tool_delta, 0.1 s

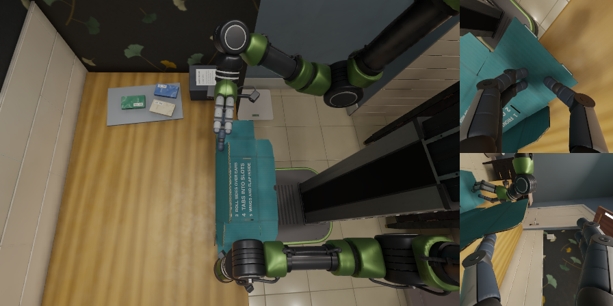R 15 496 215, -7 10 -99, 0 -100 -10, 126, tips 0 -76 145, 12 71 147, -12 71 147. L 68 791 -66, 19 97 15, -76 24 -60, 24, tips 0 20 145, 12 -21 147, -12 -21 147. Base. Camera 1675, 6 94 33, 100 -7 0

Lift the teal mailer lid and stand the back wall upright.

R541484491501507499500t500499501i500501500m500501500 L501501511502500500527t500528504i500500500m500500500 B500500500
